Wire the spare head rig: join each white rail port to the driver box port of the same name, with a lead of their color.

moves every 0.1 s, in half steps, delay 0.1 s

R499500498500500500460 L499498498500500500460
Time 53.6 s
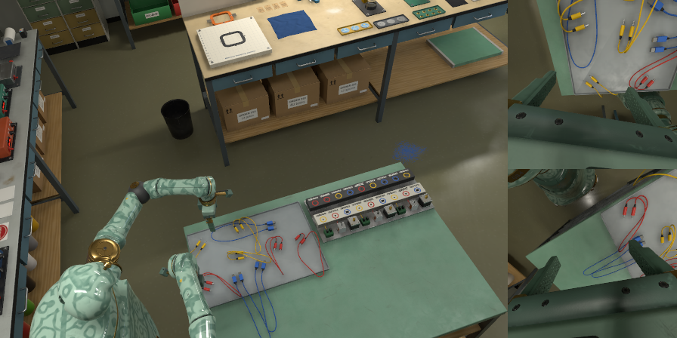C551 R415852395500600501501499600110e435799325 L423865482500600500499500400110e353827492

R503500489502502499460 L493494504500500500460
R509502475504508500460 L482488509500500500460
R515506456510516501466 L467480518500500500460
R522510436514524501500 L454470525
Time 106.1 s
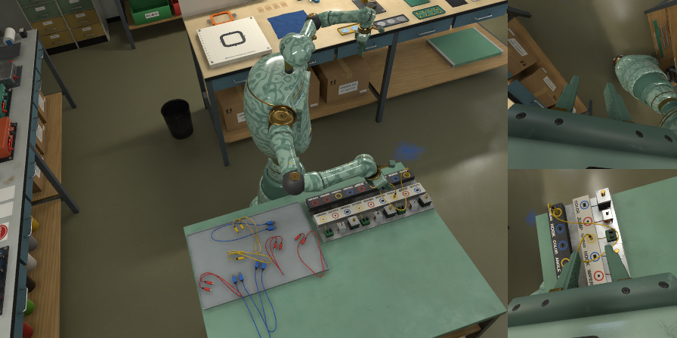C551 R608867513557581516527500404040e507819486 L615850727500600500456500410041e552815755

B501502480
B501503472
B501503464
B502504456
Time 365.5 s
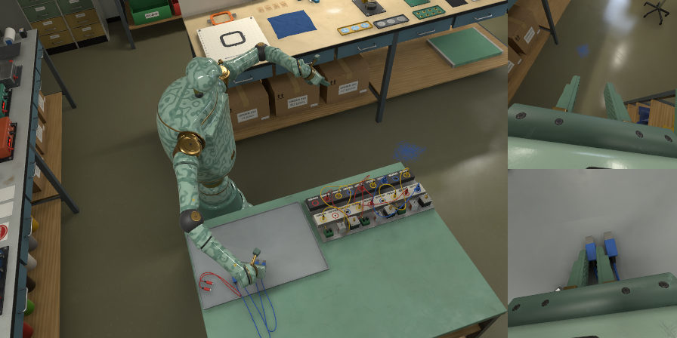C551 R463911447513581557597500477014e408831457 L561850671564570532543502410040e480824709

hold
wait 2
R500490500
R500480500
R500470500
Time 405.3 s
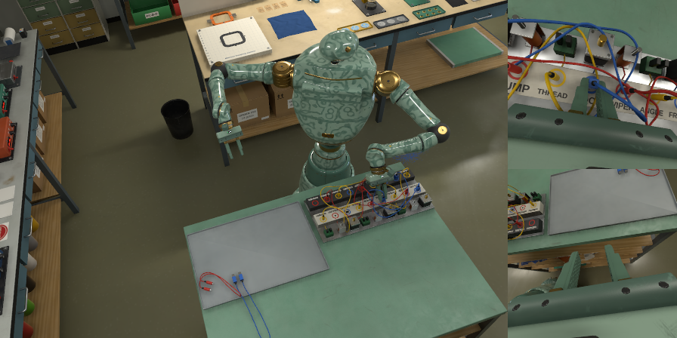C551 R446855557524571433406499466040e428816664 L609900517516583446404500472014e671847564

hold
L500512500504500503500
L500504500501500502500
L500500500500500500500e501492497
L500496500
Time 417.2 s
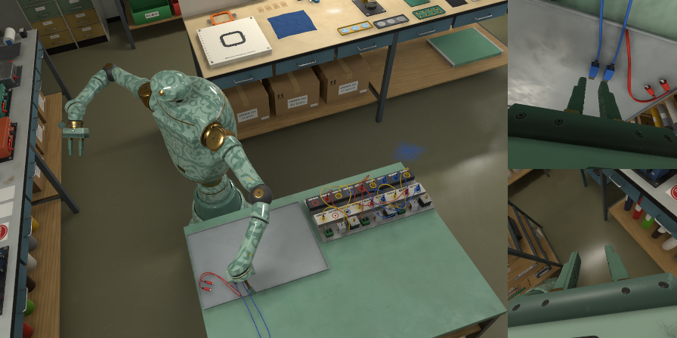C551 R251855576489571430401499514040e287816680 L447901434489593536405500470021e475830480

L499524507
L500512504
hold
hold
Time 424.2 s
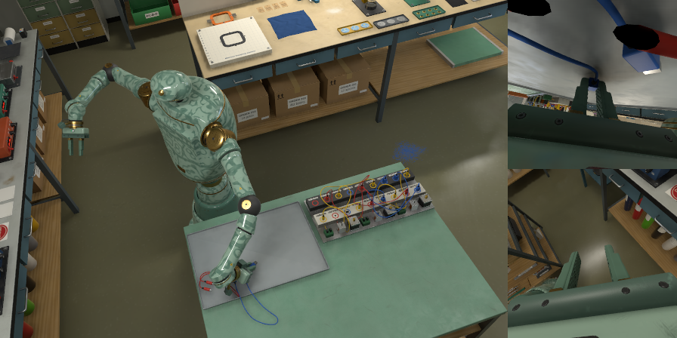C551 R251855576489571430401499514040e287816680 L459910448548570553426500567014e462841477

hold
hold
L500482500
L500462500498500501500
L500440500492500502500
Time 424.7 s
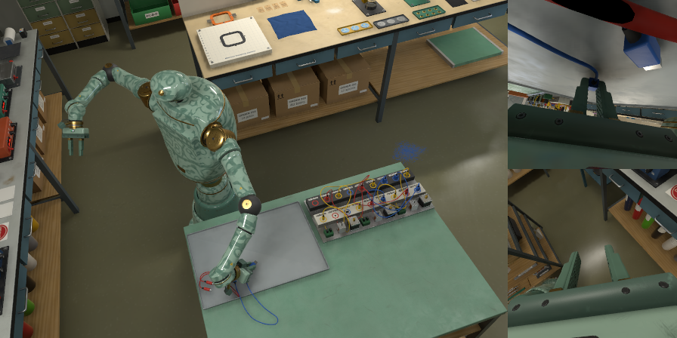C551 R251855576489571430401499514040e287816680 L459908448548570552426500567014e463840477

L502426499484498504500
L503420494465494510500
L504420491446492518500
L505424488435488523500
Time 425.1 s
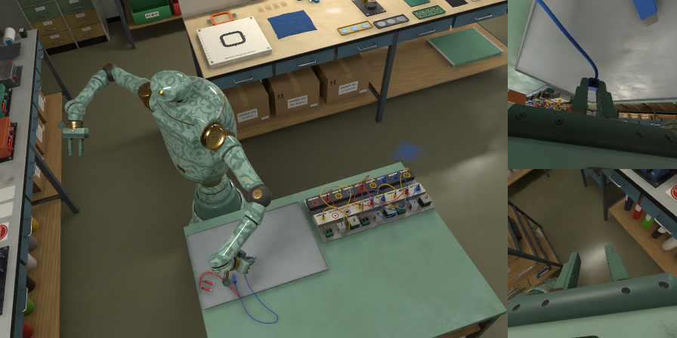C551 R251855576489571430401499514040e287816680 L459893447543581539425509565014e474829480

L506430486435486526500
L511434483435486531500e583418582
L517438482436486532500
L529446482436486537500
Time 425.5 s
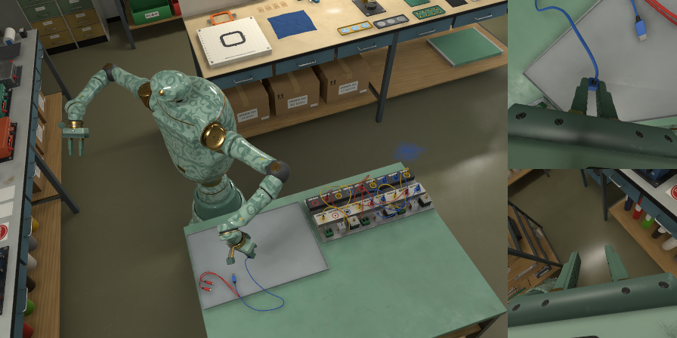C551 R251855576489571430401499514040e287816680 L461879444525597499416522550014e493811494

L540452481438486540500
L550462480441486543500e560486629
L558474480448488542500e551516625
L559486482455490538500e537532607
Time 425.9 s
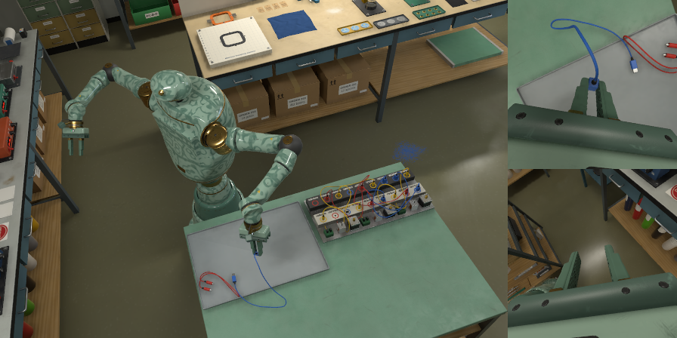C551 R251855577489571430401499514040e287816680 L470870440501591458406515531014e507802518

L554492487465494532500e524534587
L544494490475496525500e514534560
L535496493482496517500
L520498496
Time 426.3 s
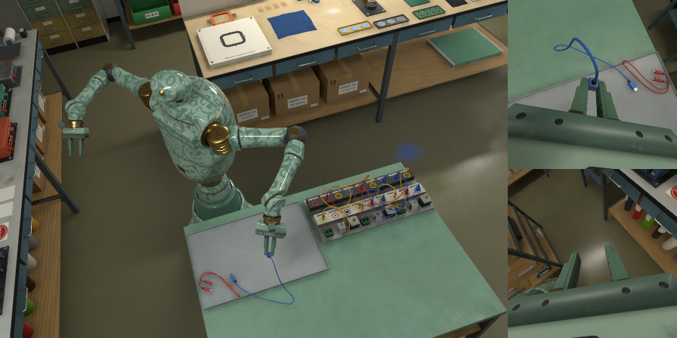C551 R251855577489571430401499514040e287816680 L481868437485577438403502525014e512809537

L508500498
L501498497500500500500
hold
hold
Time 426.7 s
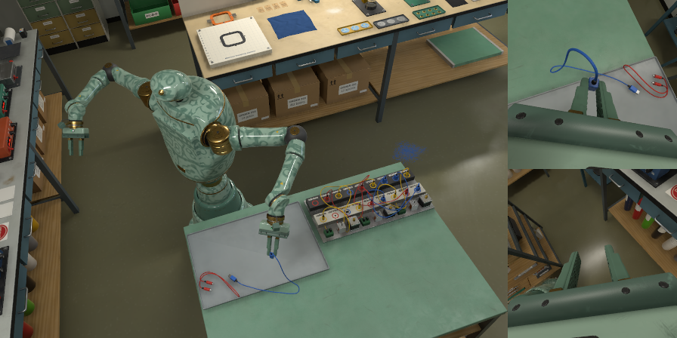C551 R251855576489571430401499514040e287815680 L482868437484575436403501524014e513810539

L501500502
hold
hold
hold
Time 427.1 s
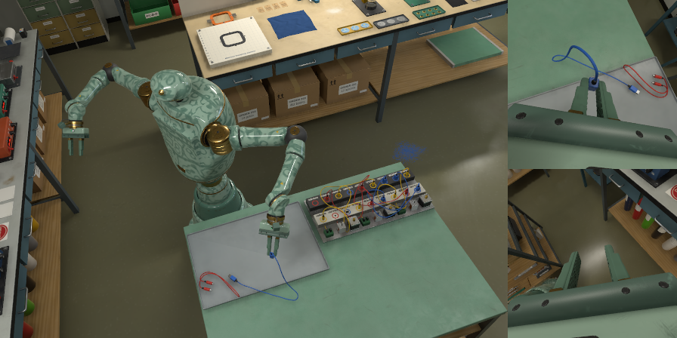C551 R251855576489571430401499514040e287815680 L483868437484575436403501524014e513811539

hold
hold
hold
hold
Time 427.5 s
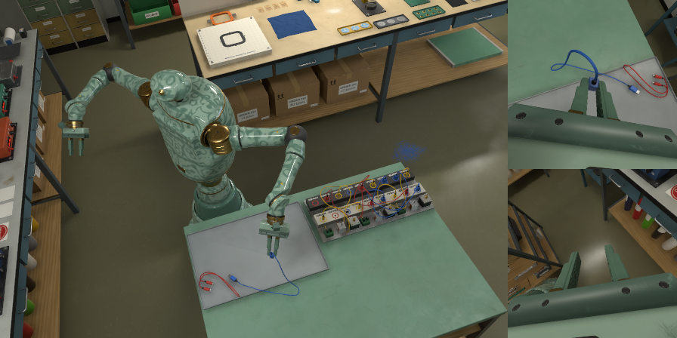C551 R251855576489571430401499514040e287815680 L483868437484575436403501524014e513811539

hold
hold
B499501505
B497502516
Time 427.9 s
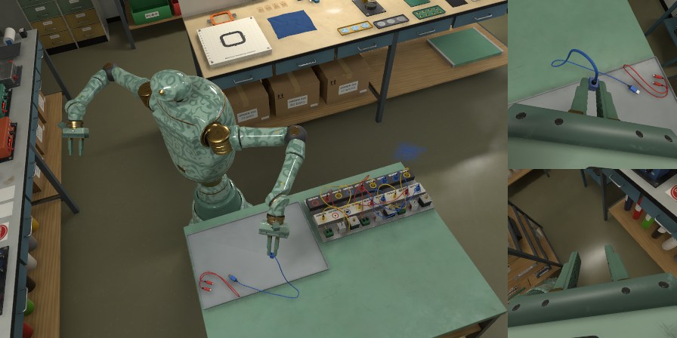C551 R251855576489571430401499514040e287815680 L483868437484575436403501524014e513811539

B495504531
B493507544
B490509557
B488510566
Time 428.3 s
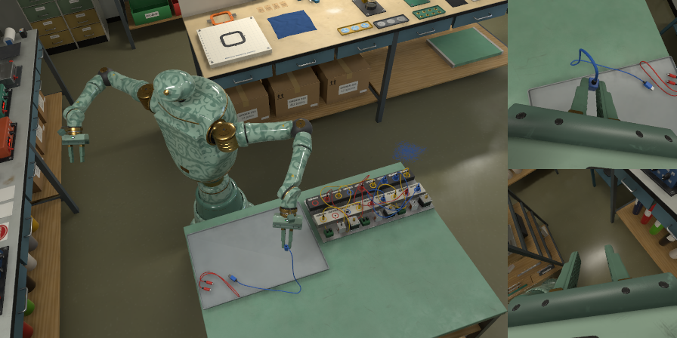C551 R257855562496571429400499505040e284815671 L501868446491575435401501515014e520810549

B488510572
B487511576
B487511576
B487511574
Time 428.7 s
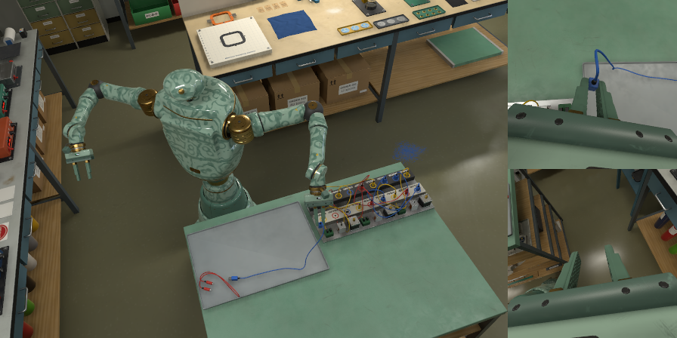C551 R274855534511571430401499483040e278815647 L537868472505575434400501494014e533811575

B489510567
L498498501 B490508558
B492507547
B494505533
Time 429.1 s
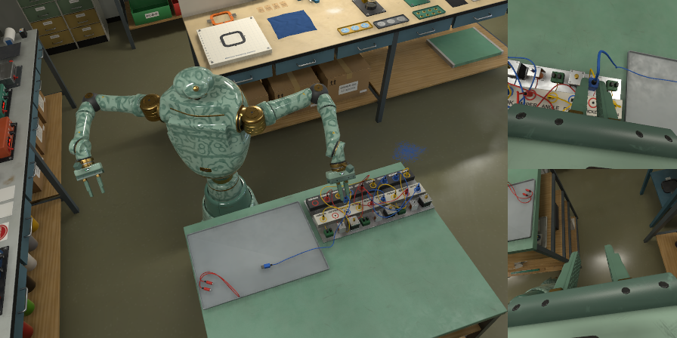C551 R294855513524571434406499465040e276815623 L564868501517575436403500475014e541811603

B497503518
hold
hold
hold
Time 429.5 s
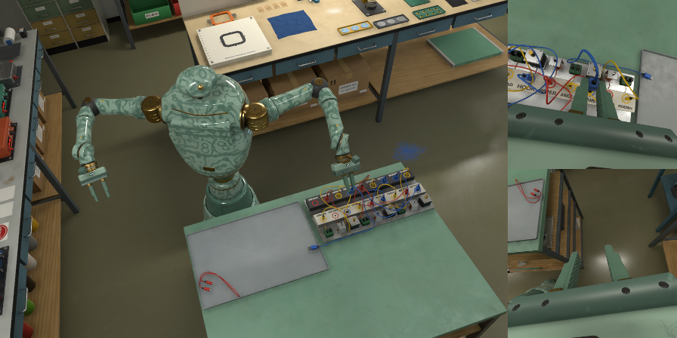C551 R300855508527571435408499461040e277815615 L570868509520575437404500471014e543811612

hold
hold
L495510491
L489524483
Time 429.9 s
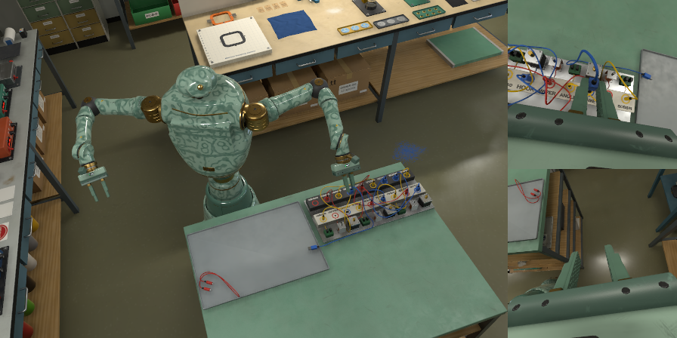C551 R300855508527571435408499461040e277815615 L570868509520575437404501471014e543810612

L490552485
L493574492e508534482
L496584497e507540487
L497580499498502501500e506536486
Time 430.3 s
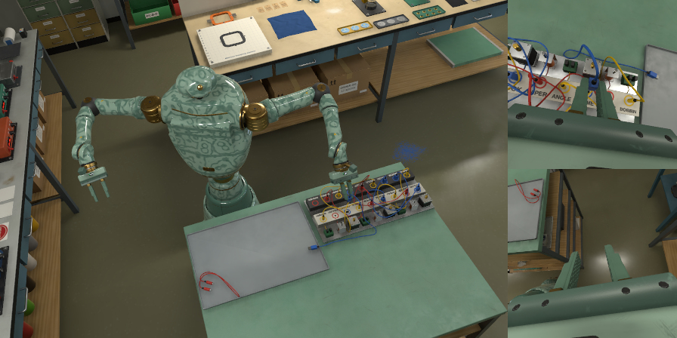C551 R300855508527571435408499461040e277815615 L568880506520575437404501471014e545814608

L498564501e504528486
L499546503e501524490
L499522503
hold
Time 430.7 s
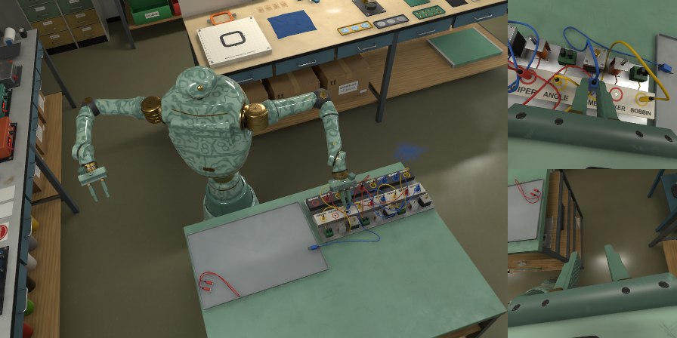C551 R300855508527571435408499461040e277816615 L568893506519575436404500471014e546821606

L500498500
hold
hold
hold
L511500503498500501500
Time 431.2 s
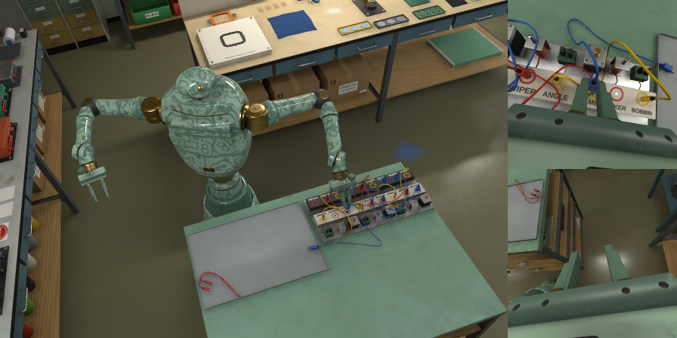C551 R300855508527571435408499461040e277816615 L568893506519575436404500471014e546821605

L519500506496500500500
L520508507495500498500
L514516506495498498500
L510520501495498498500
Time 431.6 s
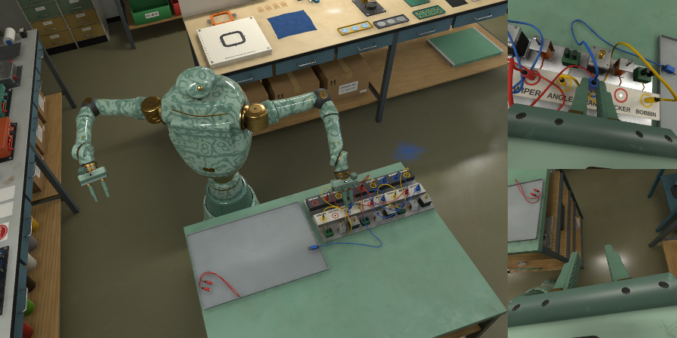C551 R300855508527571435408499461040e277816615 L571893507519573435404500472014e546821606

L504520500496500500500
L500514500
hold
hold
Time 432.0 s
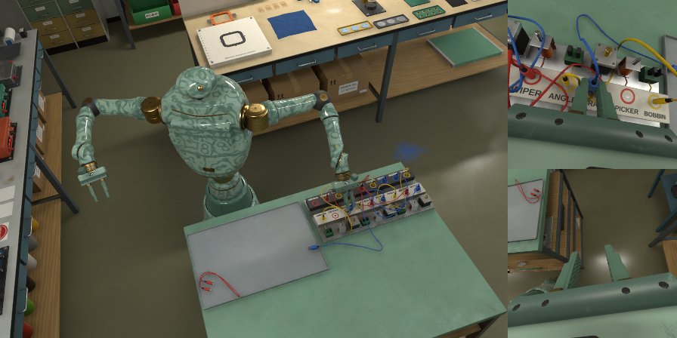C551 R300855508527571435408499461040e277816615 L572897507520571432404499471014e545824606

hold
L490502499
L481500494
L476498493
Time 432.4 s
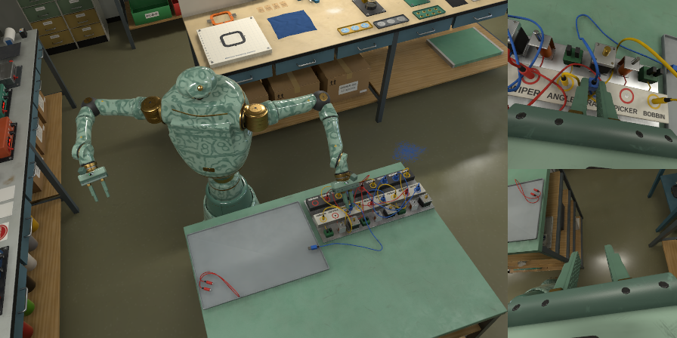C551 R300855508527571435408499461040e277816615 L571897506520571432404499471014e545824606

L480498493
L492498498
L501498502
L504500503
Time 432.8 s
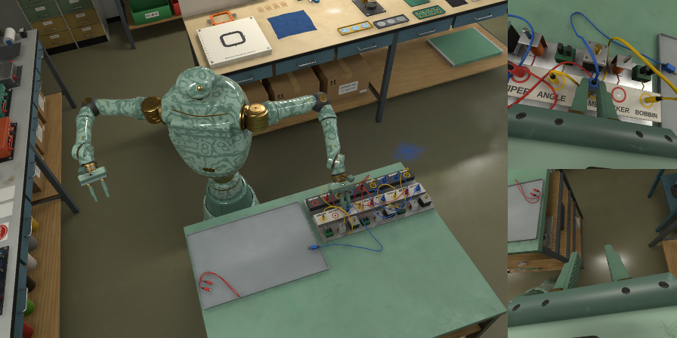C551 R300855508527571435408499461040e277816615 L568897505520571433404499471014e545826606

L503500501
hold
L500502500
L500506500
L500508500
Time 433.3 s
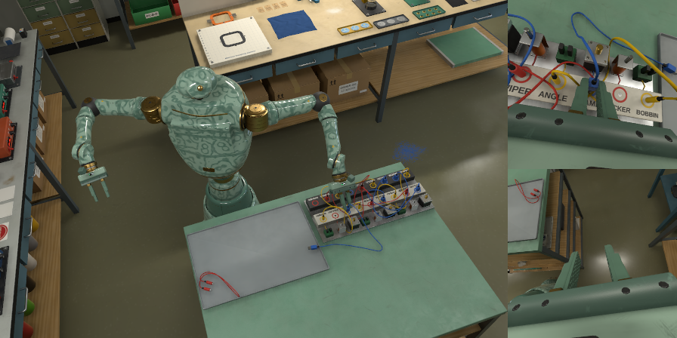C551 R300855508527571435408499461040e277816615 L568897506520571433404499471014e545826606

L501506502
hold
hold
L501508502
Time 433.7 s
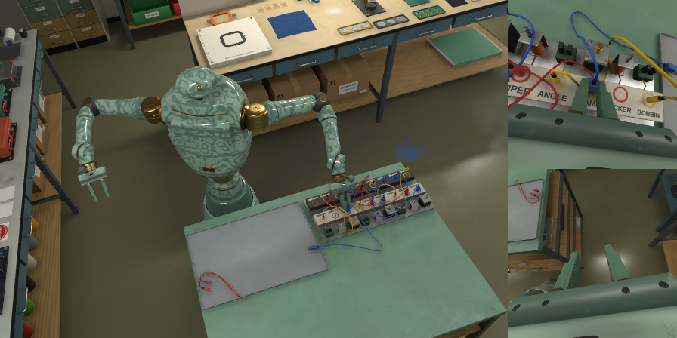C551 R300855508527571435408499461040e277816615 L568898506520571432404499471014e545827606

L501514502
L501522502503500501500
L500526500505500502500
L500528500e502512487
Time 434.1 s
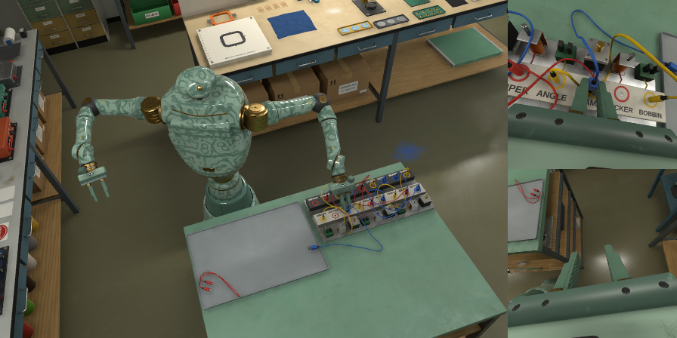C551 R299855508527571435408499461040e277816615 L568899506520571432404499471014e545828606

L502530499508500502500e502512487
L503530501e504504486
Le505496488
hold
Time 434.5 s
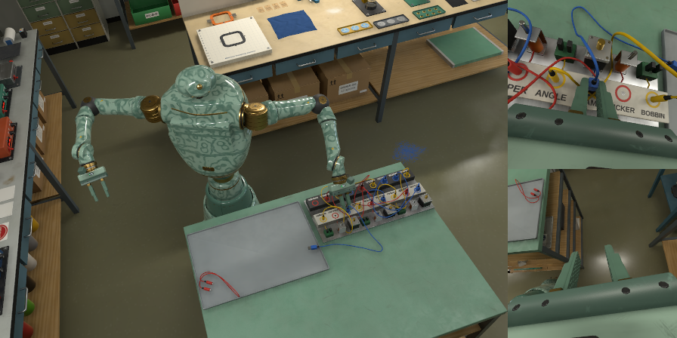C551 R299855508527571435408499461040e277815615 L568900506520571433404500471014e544829606

hold
L501512502504500503500
L501504502501500502500
L501500502
L501496502500500500500
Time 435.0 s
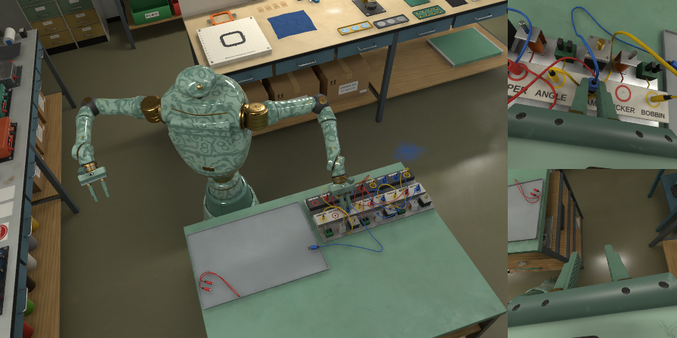C551 R300855508527571435408499461040e277815615 L568900506520571432404500471014e544829606

hold
hold
L500498500500500500526
hold
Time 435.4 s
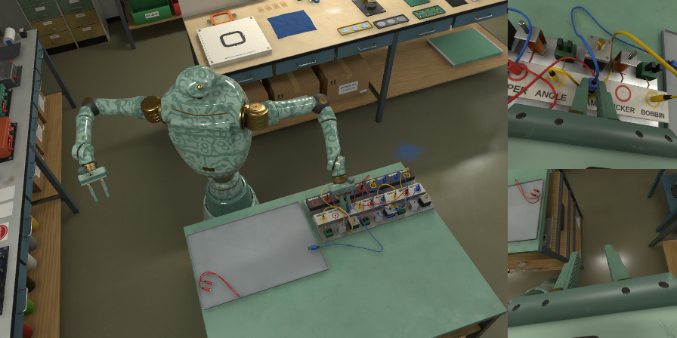C551 R300855508527571435408499461040e277815615 L568900506520571433404499471016e544829606

hold
L501500502
L499488510
L494470519
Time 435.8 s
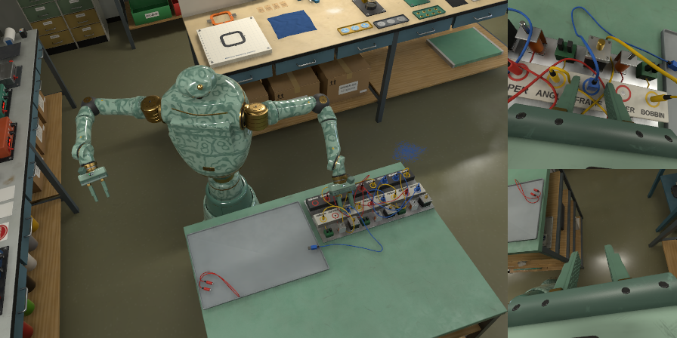C551 R300855508527571435408499461040e277815615 L568900506520571433404499471040e544828606

L489450526499498503500
L486434528501496506500
L478420514505492522500e498428513
L468412495511486537500e505418488
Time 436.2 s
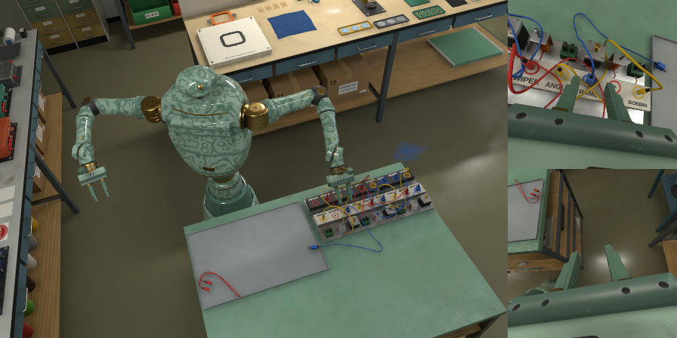C551 R300855508527571435408499461040e277815615 L566888511519572434405496469040e543821612

L453416468516480551500e515428460
L441428450520474555500e521450439
L433452439524472557500e525468416
L428472434529470557500e525482403
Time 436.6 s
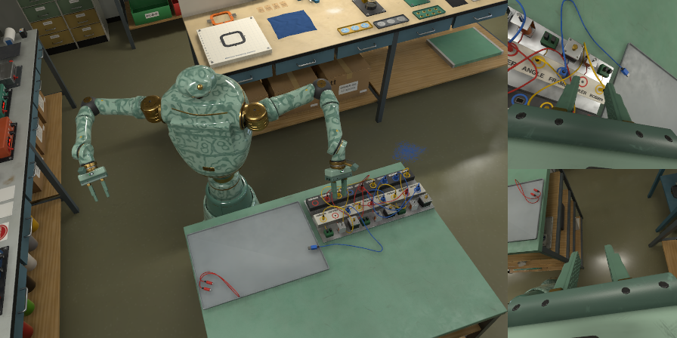C551 R300855508527571435408499461040e277815615 L556872504500583444418468453040e545807605

L427484432532468555500e522496397
L427492432536466554500
L426498435538466550500
L426500435541466546500
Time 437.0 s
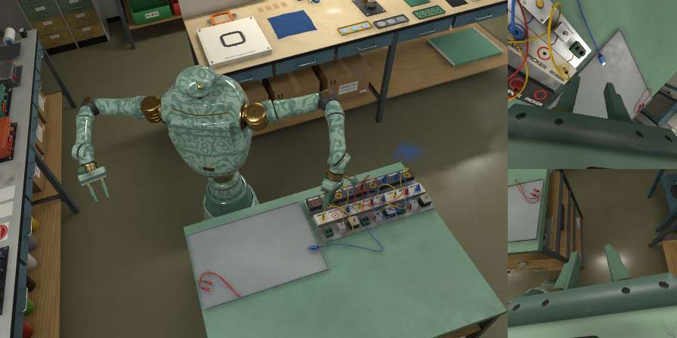C551 R300855508527571435408499461040e277815615 L541869490476589462448455427040e550805584

L427498432544464544500
L426498431547466541500
L424498430548468535500
L425498429546470530500
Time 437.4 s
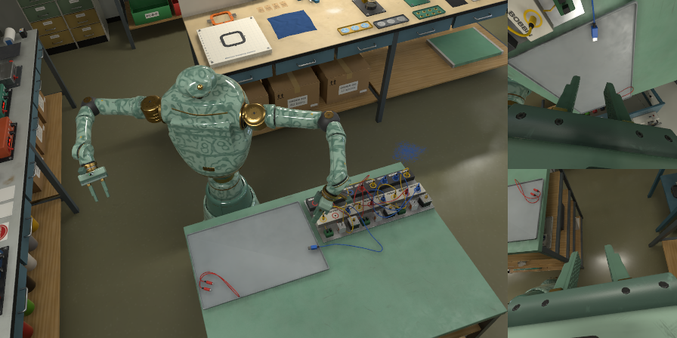C551 R300855508527571435408499461040e277815615 L525869475455587483481471406040e549813560

L434498436539476522500
L444498446531482515500
L459498461521488509500
L471498472513492507500
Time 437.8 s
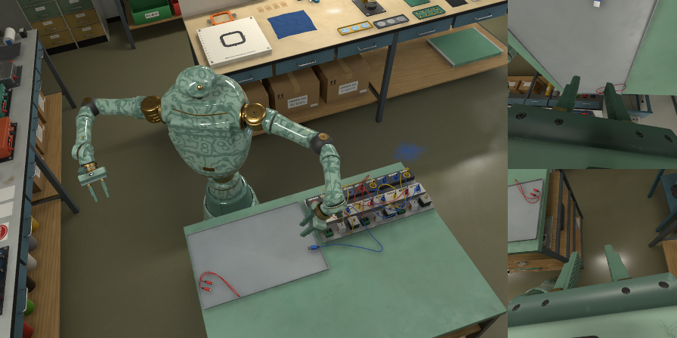C551 R300855508527571435408499461040e277815615 L512869462443582498499496400040e540823538

L485498485
hold
hold
hold
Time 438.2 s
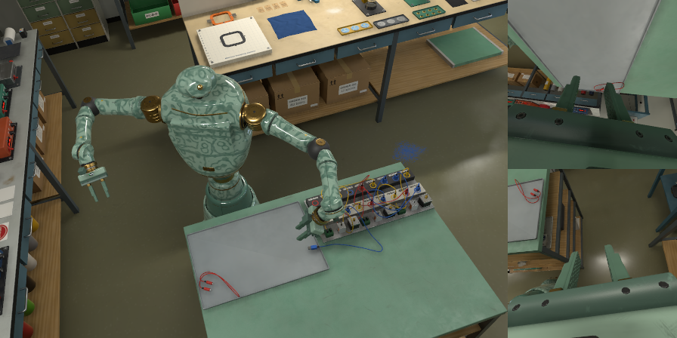C551 R300855508527571435408499461040e277815615 L509868460441581499501500400040e536825532

hold
L516500505497508495500
L531502511493516490500
L544504515485526485500
L551512518481534478500
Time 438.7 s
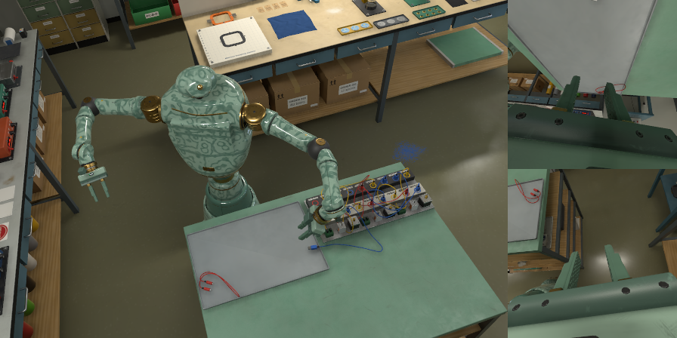C551 R300855508527571435408499461040e277815615 L512869461444583500496498400040e536824533

L551526518479546473500
L545542517478554471500
L535554511479560470500
L529558507483562468500
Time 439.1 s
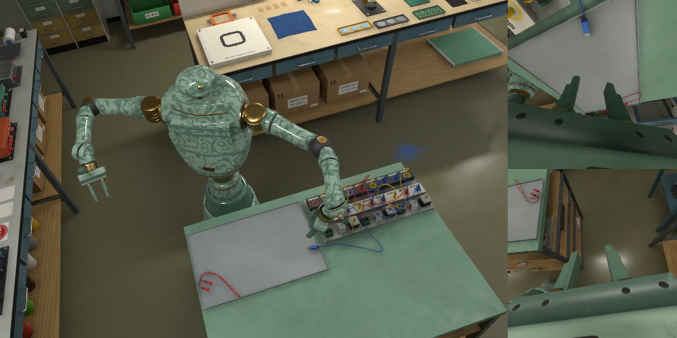C551 R300855508527571435408499461040e277815615 L522874464459591502464487408040e538824535

L519560506486562469500
L514560506489560472500e497510499
L512558505493554474500
L510552501495544478500
